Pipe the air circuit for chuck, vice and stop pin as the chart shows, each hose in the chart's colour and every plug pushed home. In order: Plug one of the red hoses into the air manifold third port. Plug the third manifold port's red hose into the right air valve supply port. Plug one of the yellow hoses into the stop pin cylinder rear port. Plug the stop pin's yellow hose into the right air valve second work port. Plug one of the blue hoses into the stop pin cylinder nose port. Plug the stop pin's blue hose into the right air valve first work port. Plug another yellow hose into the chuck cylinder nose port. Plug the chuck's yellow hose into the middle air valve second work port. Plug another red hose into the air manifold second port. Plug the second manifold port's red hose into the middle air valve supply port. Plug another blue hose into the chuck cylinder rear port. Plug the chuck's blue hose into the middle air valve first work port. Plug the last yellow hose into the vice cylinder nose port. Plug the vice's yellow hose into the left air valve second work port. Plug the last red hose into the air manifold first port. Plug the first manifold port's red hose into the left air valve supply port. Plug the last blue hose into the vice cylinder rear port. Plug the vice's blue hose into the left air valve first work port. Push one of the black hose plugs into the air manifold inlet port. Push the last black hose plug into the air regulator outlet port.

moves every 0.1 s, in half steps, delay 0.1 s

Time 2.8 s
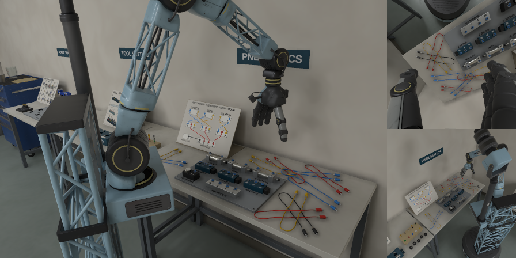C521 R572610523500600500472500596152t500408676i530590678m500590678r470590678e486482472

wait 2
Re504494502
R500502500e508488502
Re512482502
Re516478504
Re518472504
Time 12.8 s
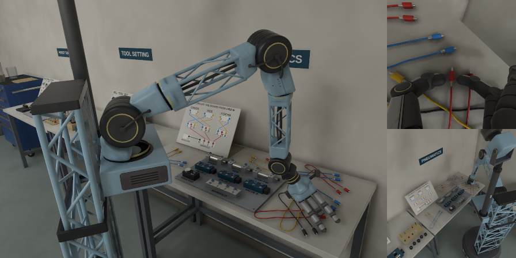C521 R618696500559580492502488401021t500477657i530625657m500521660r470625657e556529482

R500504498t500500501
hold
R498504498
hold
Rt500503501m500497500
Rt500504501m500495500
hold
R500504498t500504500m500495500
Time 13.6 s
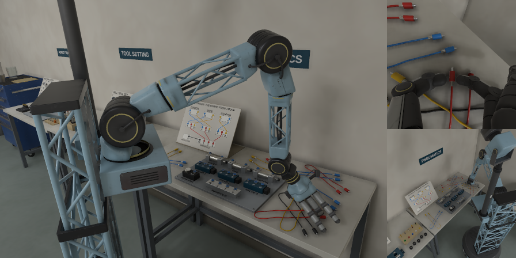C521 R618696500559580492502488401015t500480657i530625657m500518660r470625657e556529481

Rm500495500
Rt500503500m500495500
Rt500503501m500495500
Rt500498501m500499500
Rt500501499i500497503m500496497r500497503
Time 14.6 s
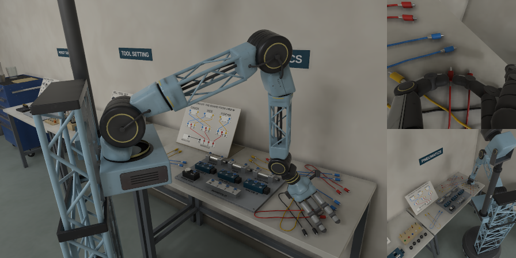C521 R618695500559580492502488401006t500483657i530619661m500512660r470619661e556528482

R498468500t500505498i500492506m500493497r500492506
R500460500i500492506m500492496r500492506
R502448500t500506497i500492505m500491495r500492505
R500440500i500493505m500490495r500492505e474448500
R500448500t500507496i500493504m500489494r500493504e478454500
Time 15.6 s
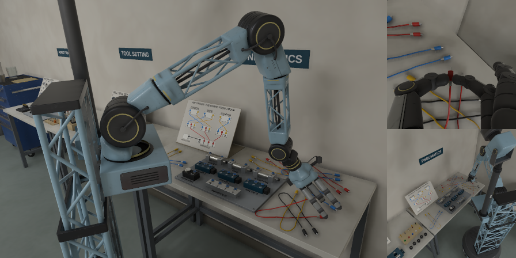C521 R618680500559580492502488401005t500483658i530600674m500511661r470598675e549515482

Ri500496501
R494478498502504500500
R484436494506506502500
R474400492510510502500m500487492e448408474
R468386488512512504500
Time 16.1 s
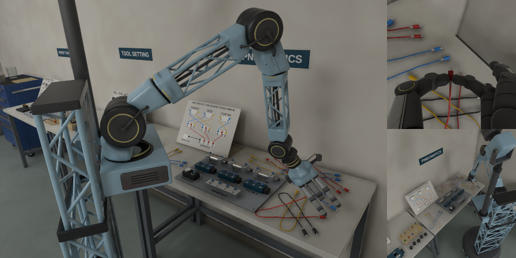C521 R616672499558581492499491400005t500483658i530594676m500511661r470595676e544504480

R464388488514514504500t500510495m500485491
R464386488514514504500t500511493m500483489
R462386486514516504500t500513492m500480487
R464386484516516502500m500479486
R468386484518516500500t500514491i500501500m500478485r500501499
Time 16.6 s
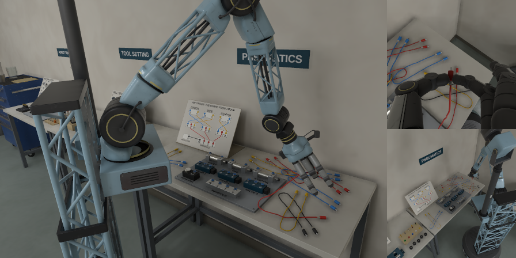C521 R607644496556583495487503401005t500483658i530594676m500511661r470595676e523480475

R476384480518516500500t500515491i500502500m500477485
R482382478518516498500e396424480
R484382480518516498500t500516490m500476484e394432480
R486384476520516496500e392438482
R488384476522516494500i500498500m500475483r500499501
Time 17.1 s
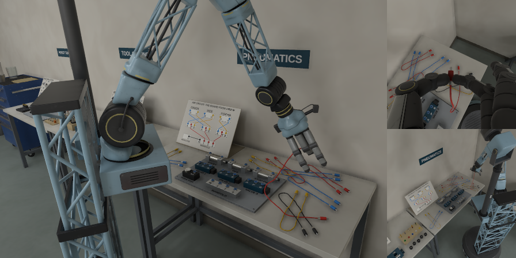C521 R601615492557582500474519405005t500484658i530597676m500512661r470596675e497461469

R490388480522514492500
R492396482520514492500
R494408480518512492500
R494430488514508494500e434480504
R492450494510506494500e452486504
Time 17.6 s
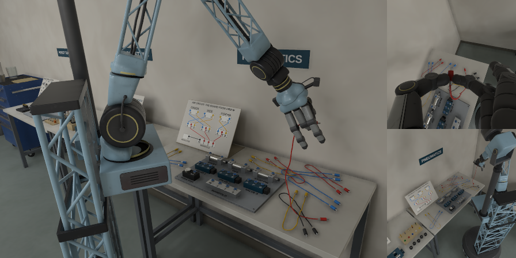C521 R599588487563577507465537414005t500484658i530594676m500512661r470595676e474452468

R494462498508504496500t500514491i500499501m500477485r500499500e462490506
R492464496508504496500t500513492m500479487e464492504
R492462496508504496500t500510494i500497502m500484491r500496501e462492504
R492460498508504496500t500508495i500498501m500487492r500498501e460494500
R492438498512506492500i500499500r500499500e444490486
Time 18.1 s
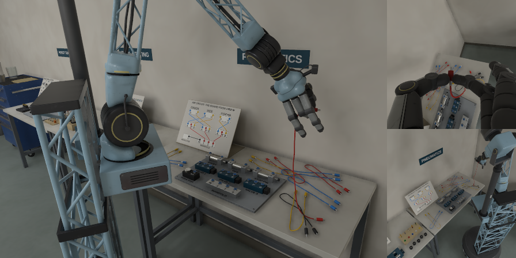C521 R597578486567574511464545418005t500484658i530593677m500512661r470592677e464450469

R490412496518510490500i500501499r500501500e428488468
R490400496522510488500
R494400498522508488500
R502404502520508488500i500501500m500486492r500501499
R510416508518506490500i500501500
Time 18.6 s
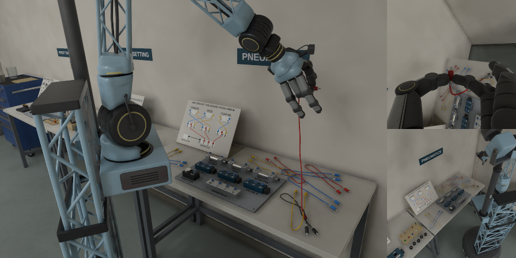C521 R595557486574565517463560429005t500484658i530593676m500512661r470593677e447448460

R522424516516504492500
R526436518514502494500t500510494m500484490r500501500
R532452518512500494500t500508495i500499500m500487492
R534468522510500496500
R534482522510498500500m500486492
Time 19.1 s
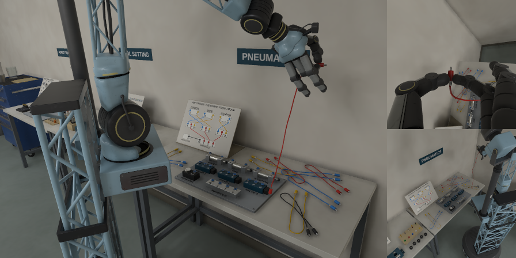C521 R601541489578558523466571438005t500484658i530594676m500512661r470595676e446448459

R534488520508500500500i500501500m500487492
R534496518508500502500m500486492
R536502518508500502500m500487492
R536512518508498504500
R536520518508498506500
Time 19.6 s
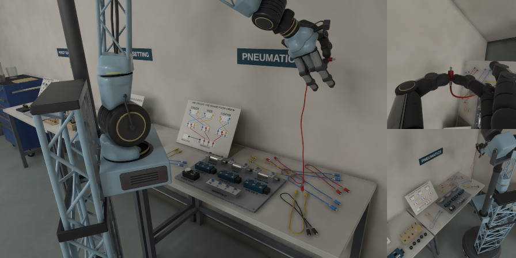C521 R610540494577558527464574443005t500484658i530595676m500512661r470594676e455448464

R534540516510500510500
R530562512512502514500e564512544
R522590506514504518500m500486492e570518546
R512606502516506522500t500510494m500484490
R500616494518508526500t500509495i500499500m500486492r500499500
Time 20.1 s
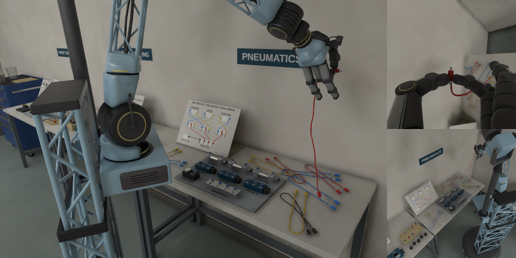C521 R618555498570563532455575451005t500484658i530594676m500512661r470594676e471452474

R492616490518508526500t500510494m500484490
R486616492518506526500t500512493m500481488r500501500
R482610494516506524500t500513492i500501500m500479487r500501500
R486576496510504516500t500514491m500477485
R492532500504502508500t500516490m500475483
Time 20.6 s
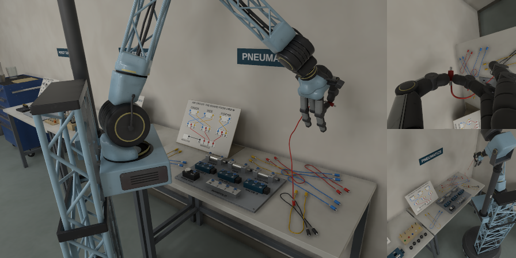C521 R615584496558572538436569466005t500484658i530594676m500512661r470595676e488459480

hold
Rt500513492i500499500m500479486r500498500
Rt500510494i500496501m500484490r500496501
Rt500508495i500497501m500487492r500498501
Ri500499500
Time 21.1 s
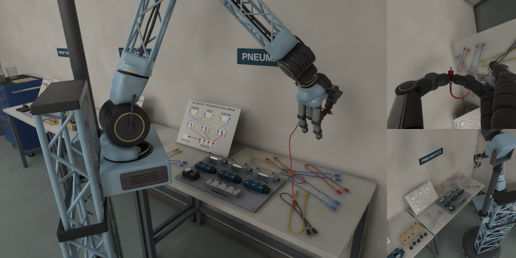C521 R614586496557573539435568467005t500484658i530592677m500512661r470592677e489459480

R492518502504502504500i500502500r500502500
R476558510510504514500
R456588520514506520500
R438592530516506522500i500501499m500486492r500501499
R422580536516506522500
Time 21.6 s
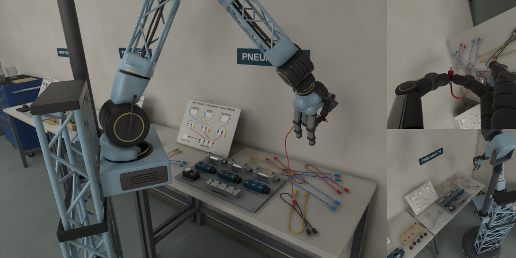C521 R608598499551575542428564474005t500484658i530594677m500512661r470594677e495462482

R412570538516506522500t500509494m500485491
R410564542516506522500t500511493m500483489
R410560546516506522500t500512492m500480487
R408558546514504522500t500514491m500478485
R406554546514504522500t500515490m500476483
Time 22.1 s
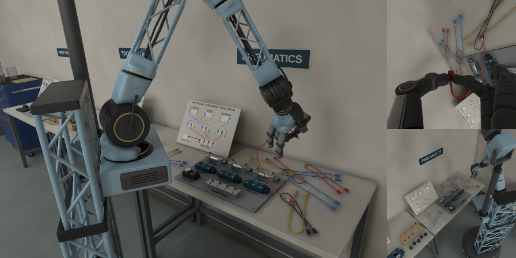C521 R586615510540577550416553487005t500484658i530594676m500512661r470594676e498464485

R406552548514504522500t500516490m500475483
R406552548514504522500
R406556548512504522500e522520532
R410558548510504524500e528526538
R412560550510504524500
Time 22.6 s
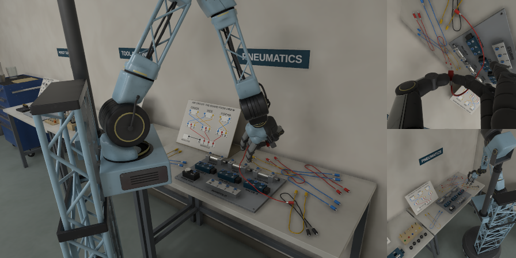C521 R563629522528577557407537496004t500484658i530595676m500512661r470594676e503468492

R416564548510504524500
R420574540508504524500
R428584534508504524500
R440594528506504524500
R454602520506506522500
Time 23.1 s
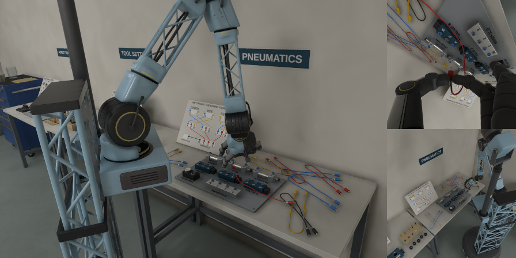C521 R542647534515577562402518502004t500484658i530595676m500512661r470594676e517483503

R468602514506506522500
R478596508504506520500
R488584504502502516500
R494568500500500510500
R498548500
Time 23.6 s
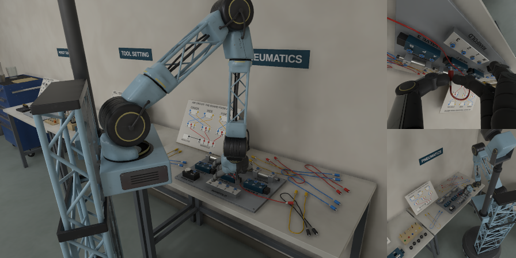C521 R536671537505576565400501507004t500484659i530595676m500512661r470594676e535506510

R500524500
Rt500513491i500499501m500478486r500499501
Rt500510494i500496502m500483490r500497502
Rt500508495i500497501m500487493r500497501
Ri500499500r500499500
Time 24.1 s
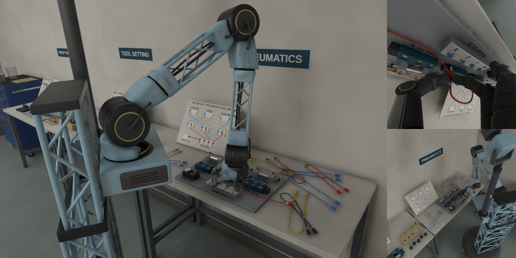C521 R535676537504576565400500506004t500484659i530593677m500512661r470593677e536509510

R500502494i500501499
R502508488
R504520488
R502528494i500502500m500487492r500502499
R500526498
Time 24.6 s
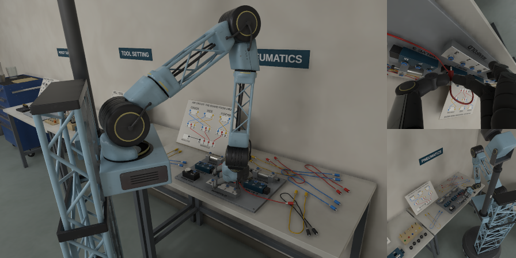C521 R536679535504576564400500506004t500484658i530593676m500512661r470593677e539513510

R500518500
R500512500
R500508500
R500506498
R500504494t500509494m500485491
